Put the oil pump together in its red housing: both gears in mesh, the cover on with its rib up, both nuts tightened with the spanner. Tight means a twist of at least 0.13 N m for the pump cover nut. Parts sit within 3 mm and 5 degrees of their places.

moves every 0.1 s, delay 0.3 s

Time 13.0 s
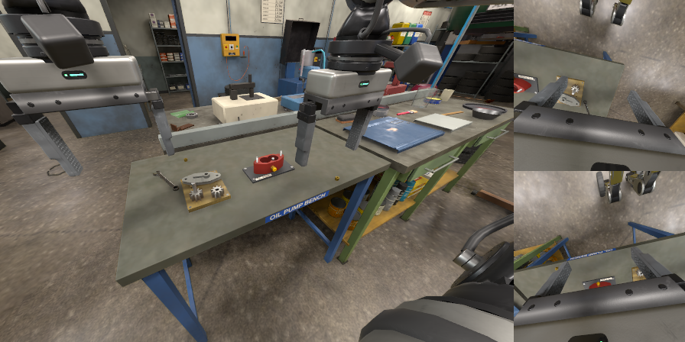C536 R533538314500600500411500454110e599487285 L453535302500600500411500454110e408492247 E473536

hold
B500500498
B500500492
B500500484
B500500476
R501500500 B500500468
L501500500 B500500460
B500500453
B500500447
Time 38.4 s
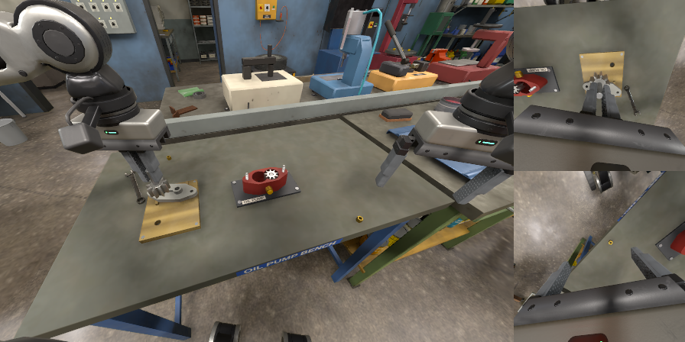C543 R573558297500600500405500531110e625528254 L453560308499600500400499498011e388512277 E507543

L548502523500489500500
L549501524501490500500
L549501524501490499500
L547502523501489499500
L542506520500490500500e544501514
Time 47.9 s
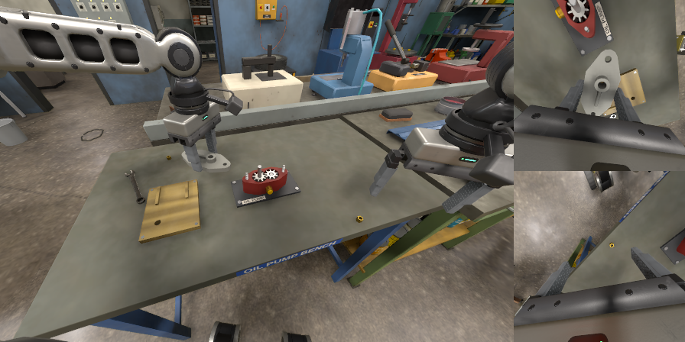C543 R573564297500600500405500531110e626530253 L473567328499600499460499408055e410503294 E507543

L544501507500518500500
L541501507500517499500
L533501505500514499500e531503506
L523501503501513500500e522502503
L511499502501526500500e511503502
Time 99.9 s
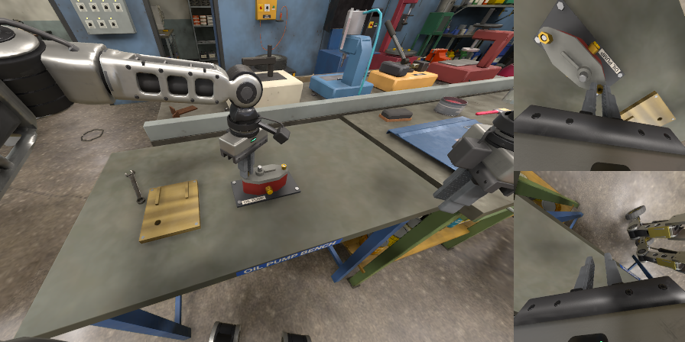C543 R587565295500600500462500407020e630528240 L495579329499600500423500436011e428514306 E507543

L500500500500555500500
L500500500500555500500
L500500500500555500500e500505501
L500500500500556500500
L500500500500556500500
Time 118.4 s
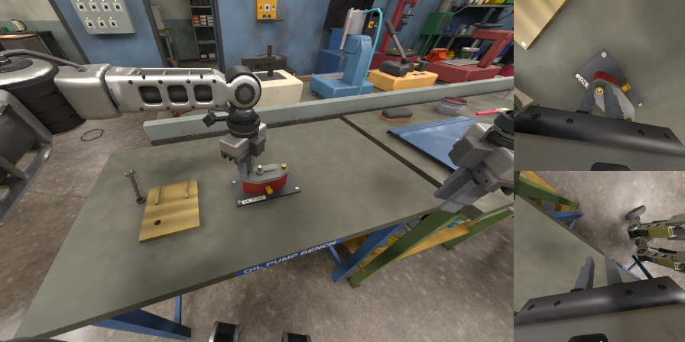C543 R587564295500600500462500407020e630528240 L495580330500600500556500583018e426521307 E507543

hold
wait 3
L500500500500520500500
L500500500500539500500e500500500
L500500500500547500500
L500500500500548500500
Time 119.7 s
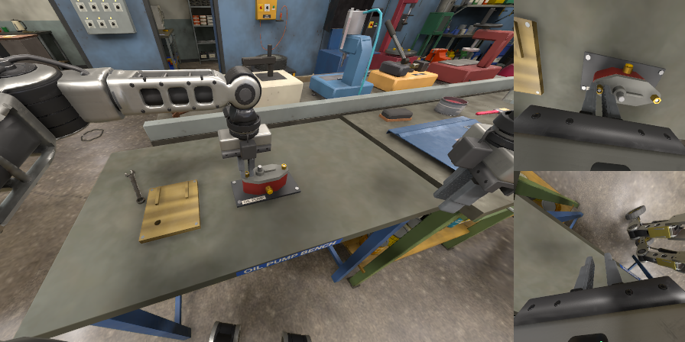C543 R587564295500600500462500407020e630528240 L495580330500600500599500517011e426523307 E507543

L500500500500548500500e500500500
L500500500500548500500
L500500500500545500500
L500500500500529500500
hold
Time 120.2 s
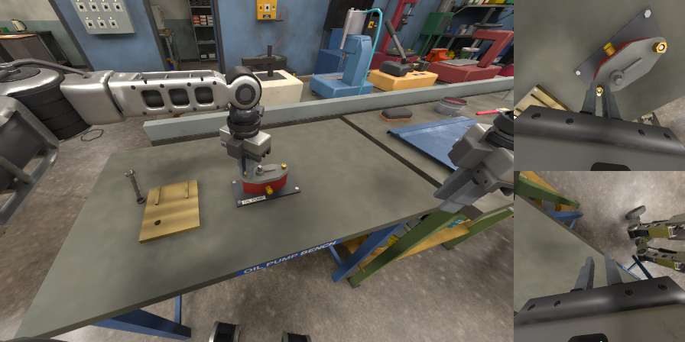C543 R587564295500600500462500407020e630528240 L495580330500600500570500429011e426524307 E507543

hold
L500500500500500500500
hold
L500500500500500500510
L500500500500500500509
hold
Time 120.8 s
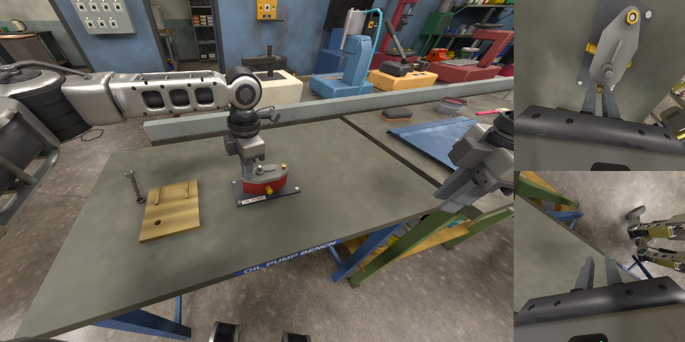C543 R587564295500600500462500407020e630528240 L495580330500600500542500409011e426525307 E507543

hold
L500498500
L500488500
L499477500500499500500
L495471501500497500500
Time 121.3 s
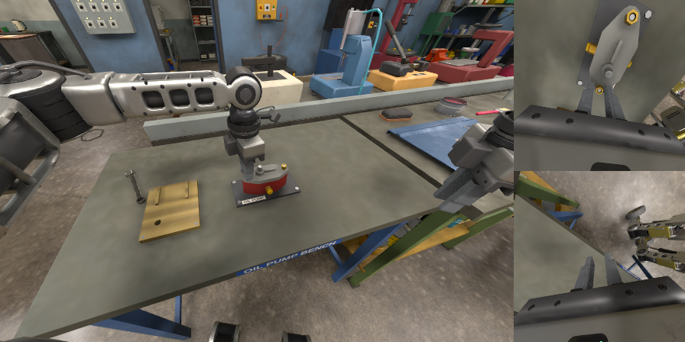C543 R587564295500600500462500407020e630528240 L495580330500600500542500409020e426525307 E507543

L489472502500494500500e491484495
L480483502500488500500
L473494503500484500500
L469500504500482500500
L468500504500482500503
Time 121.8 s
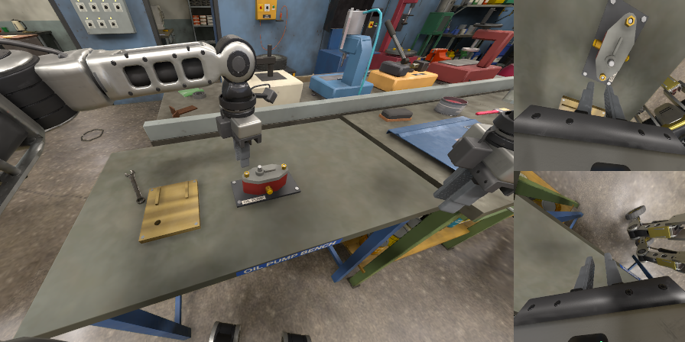C543 R587564295500600500462500407020e630528240 L490568330500600500550500414020e422518305 E507543

L468501503500482500500
L468501504500481500500
L468501504499481501500e478500487
L468501504499482501500e479498486
L468501504500482500500
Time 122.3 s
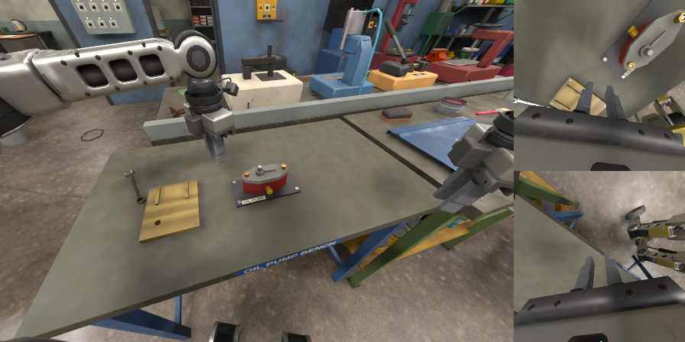C543 R587564295500600500462500407020e630528240 L475568332500600500574500433023e412519300 E507543

L468501504500482500503
L469501504500482500500
L469501504500482500500
L468501503500481501500
L468500504500481501500
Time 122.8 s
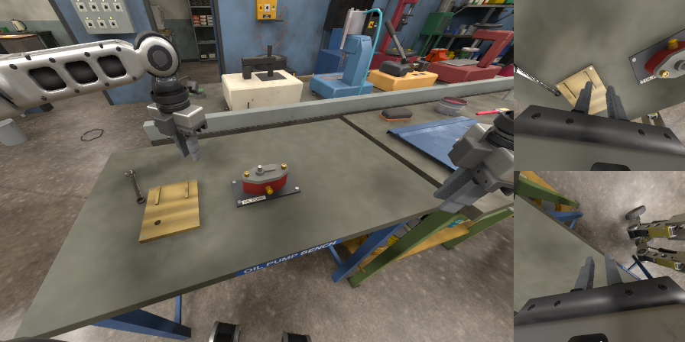C543 R587564295500600500462500407020e630528240 L458568334500600500592500461026e400520293 E507543

L468500504500482500500
L468501504500482500503
L468501504500482500500e488500486
L469501504500482500500e489498486
L469500504500482500500e490501487
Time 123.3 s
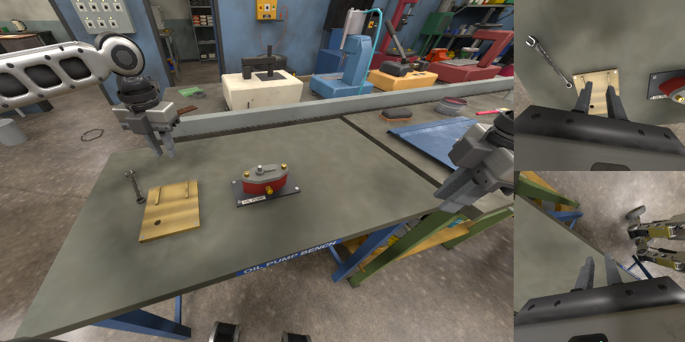C543 R587564295500600500462500407020e630528240 L441568336500600500600500495026e392522285 E507543

L468501503500481501500e491503488
L468501504500481501500
L468500504500482500500
L468500504500482500500
L469502504500482500500
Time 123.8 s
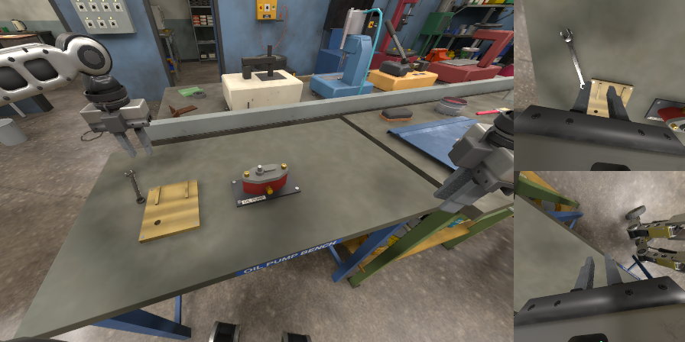C543 R587564295500600500462500407020e630528240 L424569338500600500596500529029e386522278 E507543

L473507503500484500500
L477513503500487500503
L484521502500491501500
L490528501500494501500
L496529501
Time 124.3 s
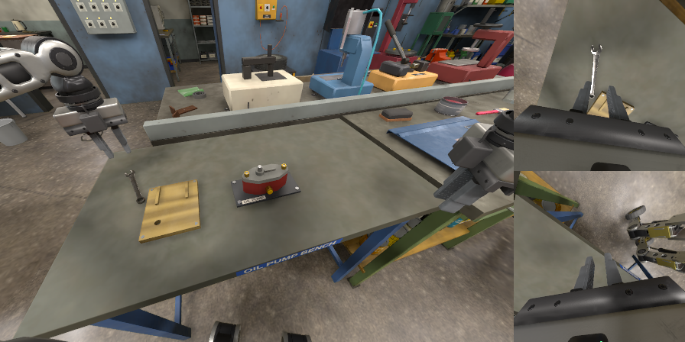C543 R587564295500600500462500407020e630528240 L408571340501600500582500557029e383524273 E507543

L499524500
L500515500
L500507500
L500503500
hold
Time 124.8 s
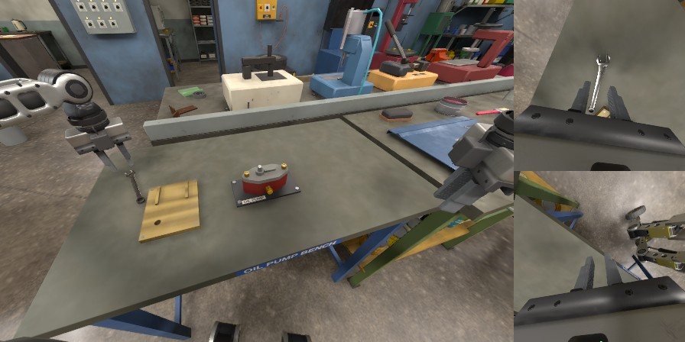C543 R587564295500600500462500407020e630528240 L404584340500600499578501563032e382528272 E507543

hold
hold
L500509501500500500494
L500518501500500500491
L500522501e501503501
L500520500e501502501
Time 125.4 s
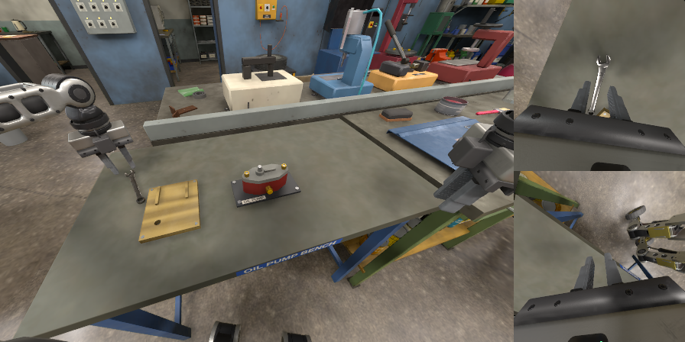C543 R587564295500600500462500407020e630528240 L404585340500600500578500563032e382528272 E507543

L500518500e499502501
L500514500e500502501
L500508500
hold
hold
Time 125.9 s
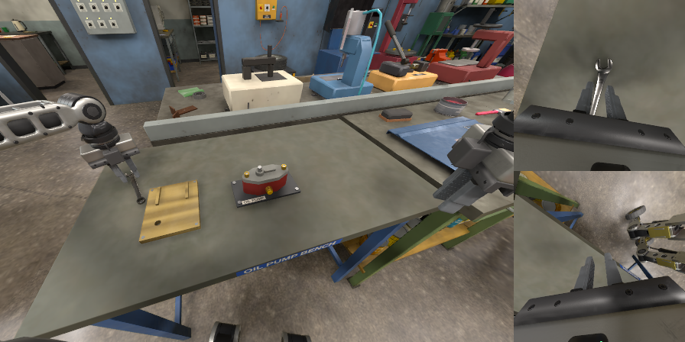C543 R587565295500600500462500407020e630528240 L404595340500600499578500563023e382530273 E507543

hold
L500499501501499500477
hold
L500500500500500500500
hold
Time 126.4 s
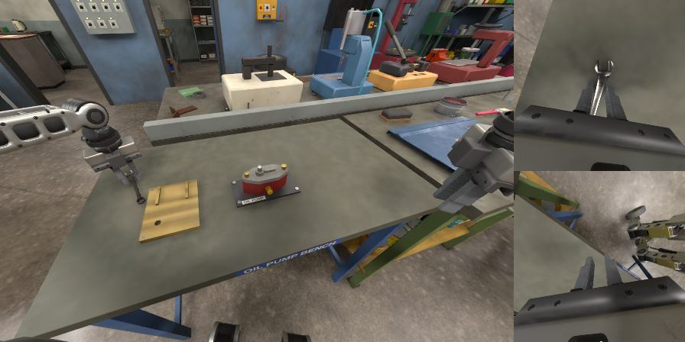C543 R587565295500600500462500407020e630528240 L404597340500600500578500563020e382531273 E507543

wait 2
L500487500
L501473500
L501459500
L502453500
L507454500500497499500
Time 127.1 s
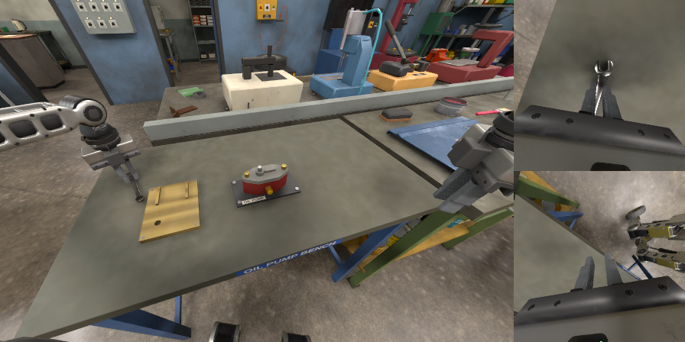C543 R587565295500600500462500407020e630528240 L404594340500600500577500563013e382530273 E507543

L514462499500494500500
L524474498500490500500
L533484498499487500500e507492510
L541493497499484500500e510492514
L546499497500482500500e512495517
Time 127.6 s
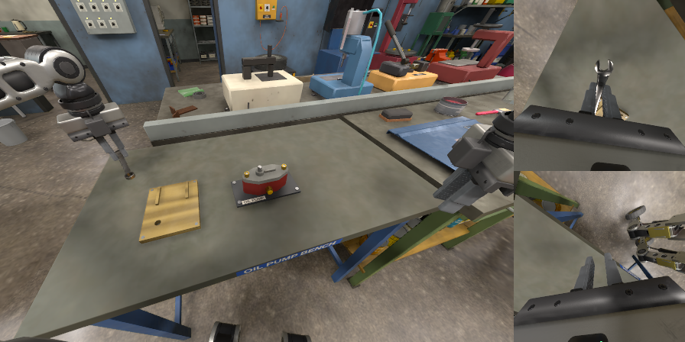C543 R587565295500600500462500407020e630528240 L409572340500600501573500568013e382526273 E507543

L548501497500481500500e513495517
L548502497500481499500
L548501497500481499500
L548501497500480499500
L548501497500480500500
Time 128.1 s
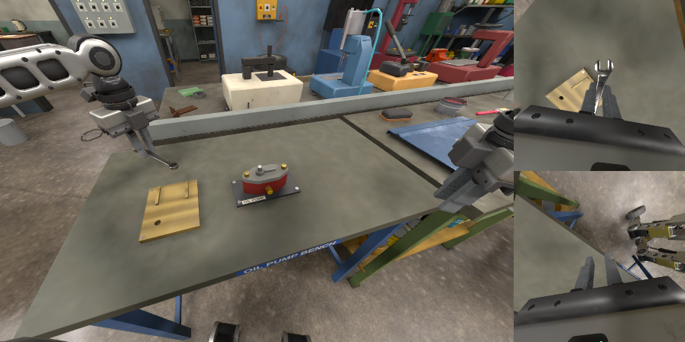C543 R587564295500600500462500407020e630528240 L432569339500600500549500587013e388522280 E507543

L548501497500481500500
L548501497500481500500e528493522
L547501497500480499500e530492521
L546501497500481499500e530494519
L544501497500482499500
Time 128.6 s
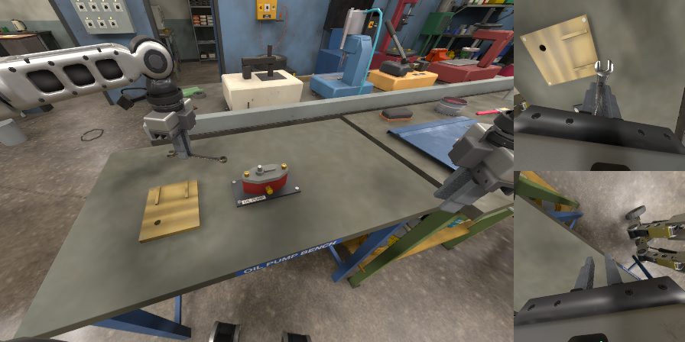C543 R587564295500600500462500407020e630528240 L457570337500600500516500599013e399520292 E507543

L535501498500486500500
L525500499500486500500
L513500499500472500500
L504500500500455500500e502496500
L499500500500447500500e500495499
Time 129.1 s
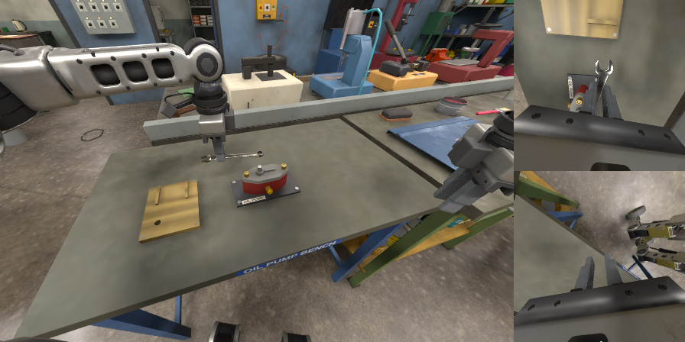C543 R587564295500600500462500407020e630528240 L479571336500600500485500599013e414518302 E507543

L499500500500445499500
L500500500500445499500e500495499
L500500500500445500500
L500499500500445500500
L500500500500445500500e501494499
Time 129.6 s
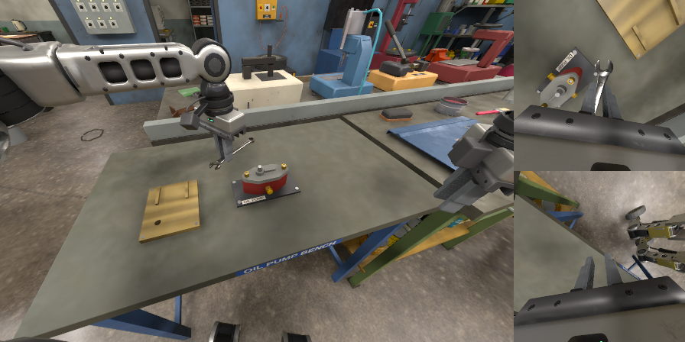C543 R587564295500600500462500407020e630528240 L481571336500600500416500554013e417516302 E507543

L500500500500444500500
L500500500500444500500
L500500500500445500500e501494499
L500501500500449500500
L500509500500467500500
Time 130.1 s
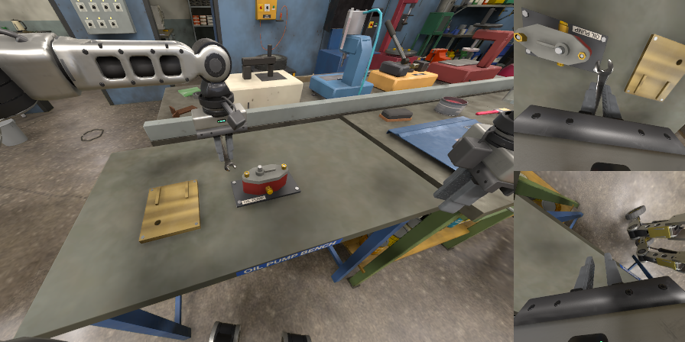C543 R587564295500600500462500407020e630528240 L481571336500600500410500457013e417513302 E507543

L500517499
L500515500500498500500
L500508500
hold
L500501500
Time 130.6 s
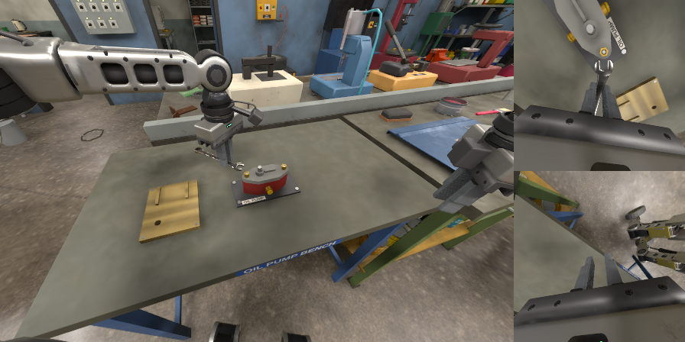C543 R587565295500600500462500407020e630528240 L481576336500600500449500414013e418513302 E507543

hold
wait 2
L500506500500501500500
L501511499
L502509499500501500500
L504503499
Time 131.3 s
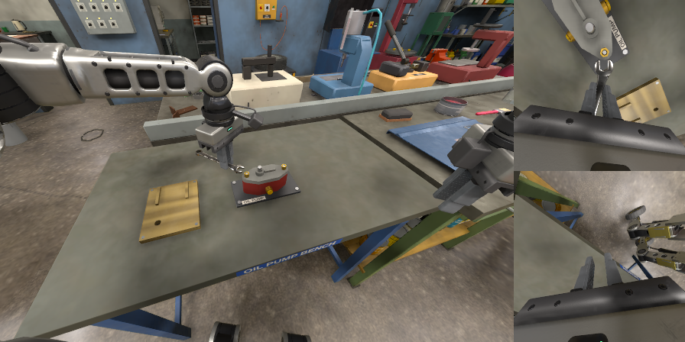C543 R587565295500600500462500407020e630528240 L481577336500600500450500414013e418514302 E507543

L505500501500504500500
L505500504500508500500
L504500507500513500500
L505500508501517500500
L507500507501517500500e509499503
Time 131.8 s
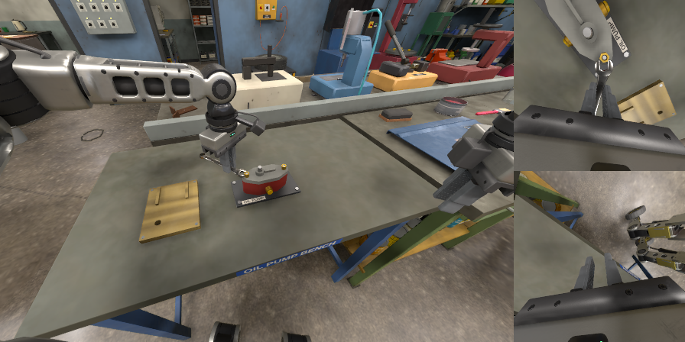C543 R587565295500600500462500407020e630528240 L483580336500600500445500416013e419516303 E507543

L508499506501517500500e508497502
L508499504501516499500
L508499503500516499500
L508500504500517500500
L508500505500517500500
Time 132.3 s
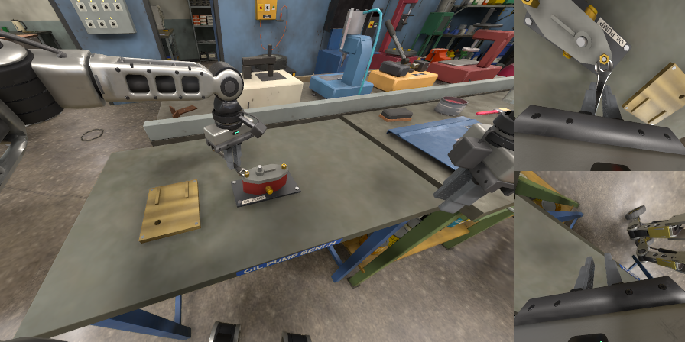C543 R587564295500600500462500407020e630528240 L486580339499600500422499437013e423516305 E507543

L509500505501517500500
L508500504501515499500
L506500503501509499500
hold
L502500501
